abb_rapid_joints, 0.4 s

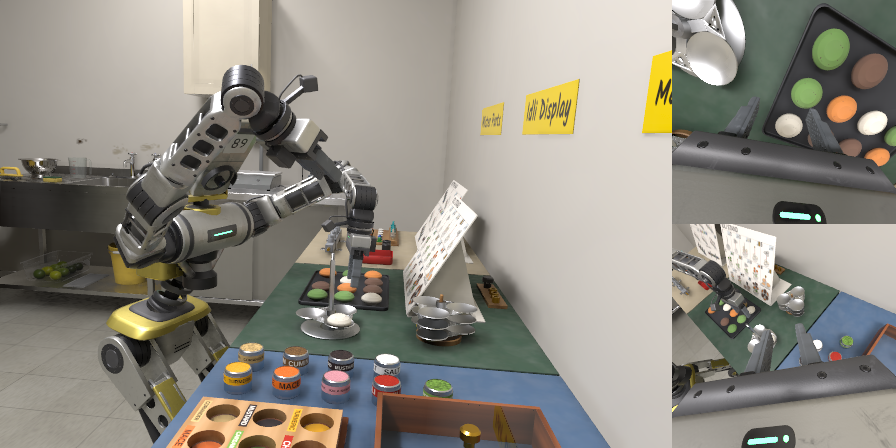R joints 123 35 -75 29 -53 103 -50, 545 -267 374, 30 76 -58, 93 -37 0, 32. L joints 123 27 -114 91 -56 82 -94, 445 104 78, -7 -5 -100, -51 86 -1, 66. Torso joints 260. Base. Camera 947 -1058 441, -43 89 -17, 90 44 4
T_ROB_R: MoveAbsJ [122.8,34.5,-75.1,29.3,-53.1,103.0,-49.9], vmax, fine, tool0;
T_ROB_R: g_MoveTo 32.1;
T_ROB_L: MoveAbsJ [122.8,27.2,-114.1,91.4,-56.4,82.3,-93.9], vmax, fine, tool0;
T_ROB_L: g_MoveTo 65.8;
Set_torso [259.6];
Set_base [0.0,0.0,0.0];

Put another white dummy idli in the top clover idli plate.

T_ROB_R: MoveAbsJ [122.7,34.8,-75.1,29.8,-53.1,102.8,-49.8], vmax, fine, tool0;
T_ROB_L: MoveAbsJ [130.5,46.2,-120.3,107.5,-58.8,82.4,-82.9], vmax, fine, tool0;
